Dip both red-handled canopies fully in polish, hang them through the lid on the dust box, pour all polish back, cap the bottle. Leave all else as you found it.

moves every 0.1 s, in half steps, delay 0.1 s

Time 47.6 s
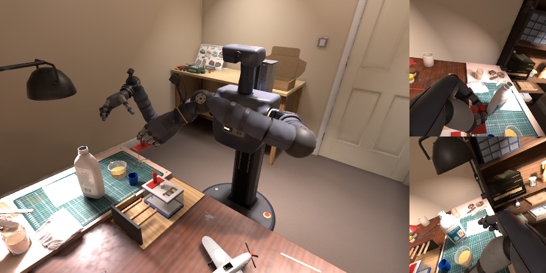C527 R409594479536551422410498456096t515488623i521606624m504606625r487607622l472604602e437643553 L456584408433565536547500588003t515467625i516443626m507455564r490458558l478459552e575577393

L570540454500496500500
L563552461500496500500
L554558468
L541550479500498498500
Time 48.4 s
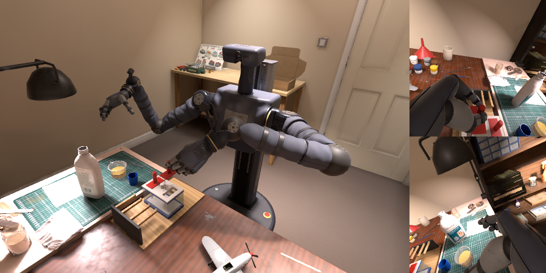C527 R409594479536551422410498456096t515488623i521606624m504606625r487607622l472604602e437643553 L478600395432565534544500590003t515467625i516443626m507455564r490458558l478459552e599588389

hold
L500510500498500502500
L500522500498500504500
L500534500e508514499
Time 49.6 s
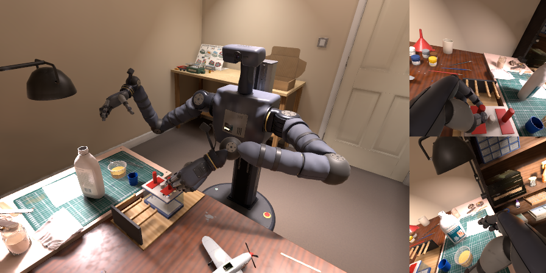C527 R409594479536551422410498456096t515488623i521606624m504606625r487607622l472604602e437643553 L478616394431564533544502590003t515467625i516443626m507455564r490458558l478459552e601596388

L500512500
hold
hold
hold
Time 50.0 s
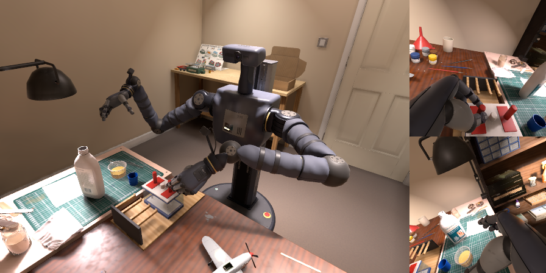C527 R409594479536551422410498456096t515488623i521606624m504606625r487607622l472604602e437643553 L478619394431564533544502590003t516467625i516443626m507455564r490458558l478459552e602598388

R503510492502502500500t500505501i500495501m500495500r500495500l500497502 Lt500495499i501505499
R504522480504506500500 L500498500t500501500i500501500
R509536463508510501500i500494501m500495500r500495500l500497502 Lt500502500i500499500
R512550449512514503500t500505500i500495500m500495500r500495500l500496502 L502496498t500503500i499498500
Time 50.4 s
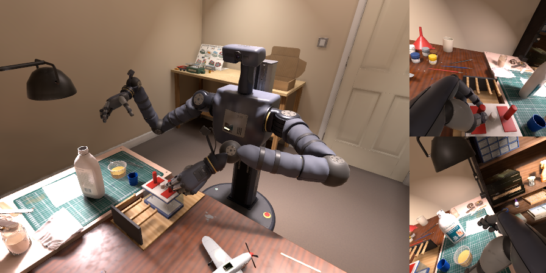C527 R409596477535553422409498458095t515492624i521601625m504603625r488603622l472602603e438644553 L478619394431564533544502590004t515468625i516442627m507456564r490458558l478459552e602598388

R513562441514518504500m500495500r500495500 L509486495t500503500i499496500
R514566437514520504500t500505501i500499500m500499500l500497502 L517476492t500507500i499490499m500500502r500500502l500500502
R514568433514518502500t500512501i500495501m500497500 L524466489t500505500m500502504r500500503l500501504
R514568433516518502500t500501500i500499500m500499500 L530462486500500502500t500502499m500503505r500500504
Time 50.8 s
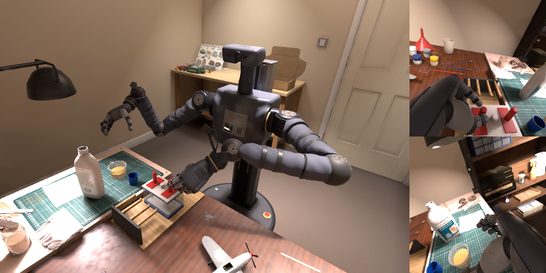C527 R412609465524561424405500470085t515497624i521597625m504598625r488597622l472598605e440648552 L480616393431564533544502590010t515472625i515439627m507456565r490458558l478459552e603596389

R514562437514518504500i500500499 L551464476501500504500m500502505r500502506l501502505e555480511
R513556445512516503500t500494499i500502499 L573470467503502504500i500500499r500502504
R511542459510512503500 L589478461503502504500i500501500m500500502r500502503
R505526472506508501500 L594488459503502504500m500500502r500500502l500500501
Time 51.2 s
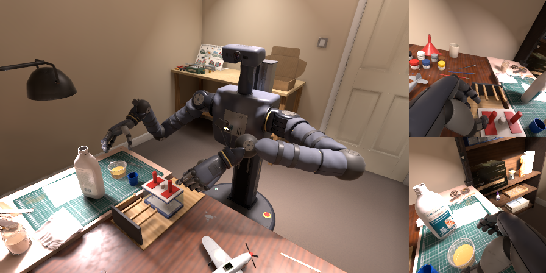C527 R414622453514568428402500481082t515499624i521595625m504597625r488597622l472596607e441651545 L488609390429563533544502590014t515474624i515432626m507458570r490459563l478461557e615593391

R502512486502504500500 L592494459505502505500
R500504496 L585496464505504507500
L564498472m499499501
L541498481
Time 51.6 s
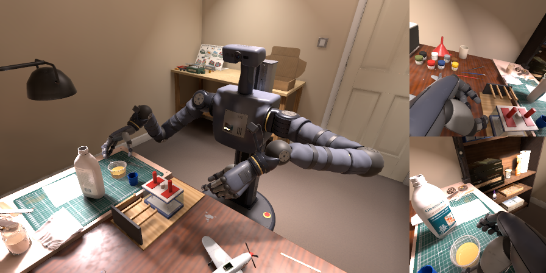C527 R415627448510571430401500486084t515498624i521596625m504597625r488597622l472596607e442652542 L510607380427558537546501589013t515474624i515432626m507458572r490460566l478461559e634595399

L519500492m500499501
Lm500499501
L500500500
Lm500499501
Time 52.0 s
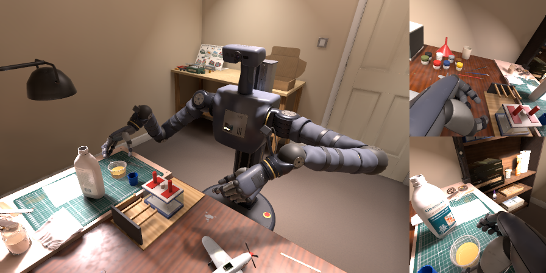C527 R415627448510570430401500486084t515498624i521596625m504597625r488597622l472596607e442652542 L516606378427558537546501589014t515474624i515432626m506457573r490460566l478461559e639595402

R500502500 Lm500499501
R501508494
R502514486
R502520480
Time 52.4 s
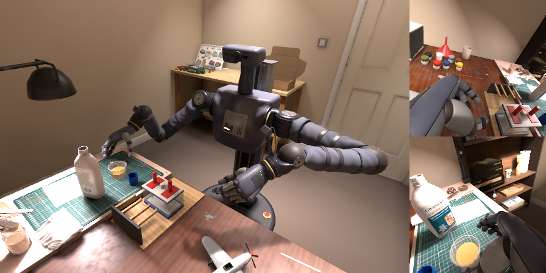C527 R415628447510570430401500486084t515498624i521596625m504597625r488597622l472596607e442652542 L516606378427558537546501589014t515474624i515433626m506457574r490460566l478461559e639595402

R503524476
R503524476
R503524476
R503522478
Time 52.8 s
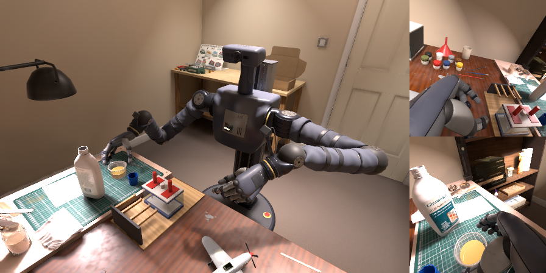C527 R415633442510571430401500486084t515498624i521596625m504597625r488597622l472596607e444654539 L516606378427558537546501589014t515474624i515433626m506456574r490460566l478461559e639595402

R502520482502500500500
R500516486
R501510488
hold
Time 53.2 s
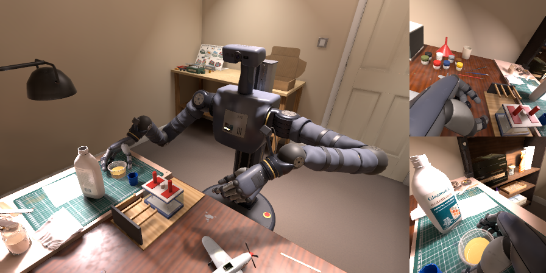C527 R416637438510571431401500486084t515498624i521596625m504597625r488597622l472596607e446655537 L516606378427558537546501589014t515474624i515433626m506456574r490460566l478461559e639595402

hold
hold
hold
Rt500505500i500494500m500496500r500496500l500496502
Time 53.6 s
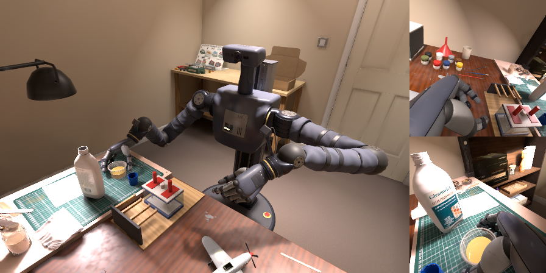C527 R416638438510571431401500486084t515498624i521596625m504597625r488597622l472596607e446656536 L516606378427558537546501589014t515474624i515433626m506456574r490460566l478461559e639595402

Rt500506500i500493500m500495500r500495500l500495502
Rt500506500m500495500r500495500l500495502
Rt500506500i500494500m500495500r500495500l500495501
Rt500506500i500494500m500495500r500495500l500495500
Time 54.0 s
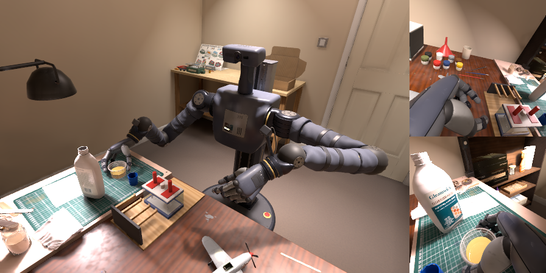C527 R416638438510571430401500486073t515503624i521590625m504592625r488592622l472590609e446656536 L516606378427558537546501589014t515474624i515433626m506456574r490460566l478461559e639595402

Rt500506500i500494500m500495500r500495500l500496500
Rt500505500i500494500m500495500r500495500l500496500
Rt500500501i500499500m500495500r500495500l500495500
R500500500t500499500m500495500r500495500l500495500
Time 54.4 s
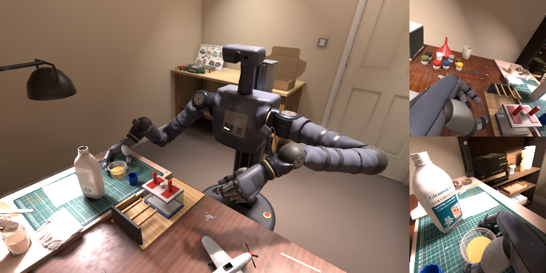C527 R416638438510571431401500486063t515508624i521584625m504586625r488586622l472585609e446656536 L516606378427558537546501589014t515474624i515433626m506456574r490460566l478461559e639595402

Rm500495500r500495500l500495500
Rt500502500i500498500m500501500r500495500l500499500
Rt500508500i500496500m500500499l500501500
R500500500t500509500i500496500r500498500
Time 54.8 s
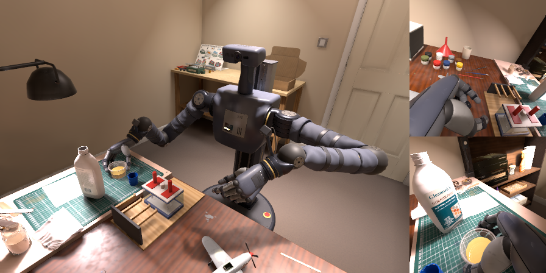C527 R416638438510571430401500486063t515506624i521584625m504583625r488581622l472579609e446656536 L516606378427558537546501589014t515474624i515433626m506456574r490460566l478461559e639595402

Rt500509500i500495500m500498500r500499500l501500500
Ri500495500m500497500l500498500
hold
Rr500498500
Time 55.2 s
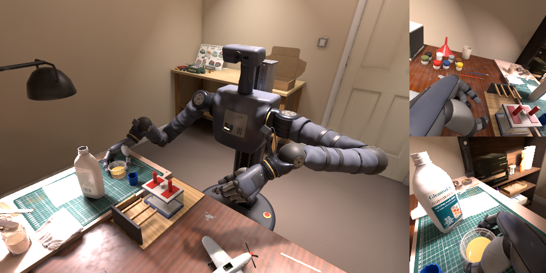C527 R416638438510571431401500486058t515509624i521582625m504583625r488580622l473580609e446656536 L516606378427558537546501589014t515474624i515433626m506456574r490460566l478461559e639595402

R500498500
R500492500
R500482500
R500470500
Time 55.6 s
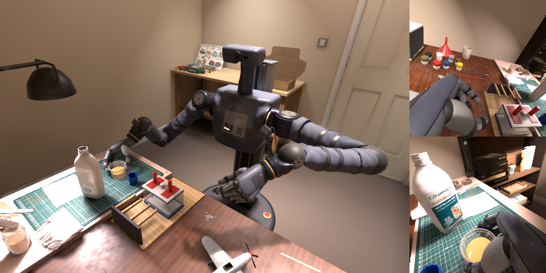C527 R416637437510571431401500486057t515510624i521582625m504582625r488580622l472579609e446656536 L516606378427558537546501589014t515474624i515433626m506456574r490460566l478461559e639595402

R498460500
R495448495504500500500
R489440491508500501500
R486434486510500501500
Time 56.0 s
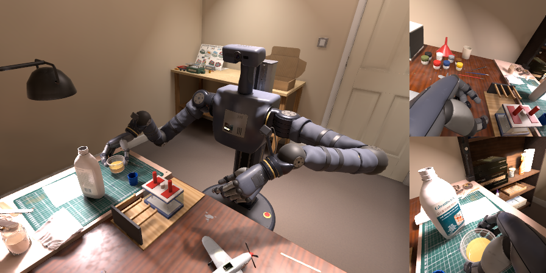C527 R415629437510572431401500486057t515510624i521581625m504582625r488580622l472579609e442652531 L516606378427558537546501589014t515474624i515433626m506456574r490460566l478461559e639595402

R484432484510500501500
R482430482510500501500
R480432479510500501500
R481432477512500501500
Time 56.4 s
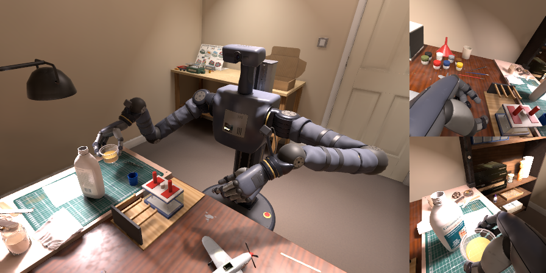C527 R412615434509577437401500486057t515510624i521581625m504582625r488580622l472579609e436640520 L516606378427558537546501589014t515474624i515433626m506456574r490460566l478461559e639595402

R479434475512500501500
R479434473510500503500
R480438469510500503500
R480440465510500501500
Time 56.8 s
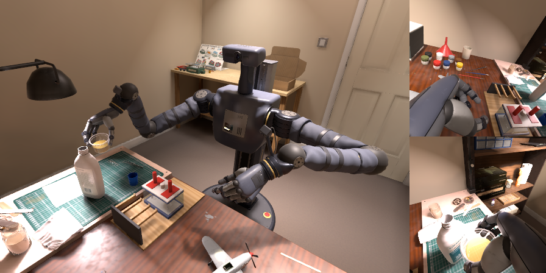C527 R407601429508582444401500486057t515510624i521581625m504582625r488580622l472579609e432625508 L516606378427558537546501589014t515474624i515433626m506456574r490460566l478461559e639595402

R483444462510500501500
R487454462508502503500
R490464467506502503500
R493474475504500500500
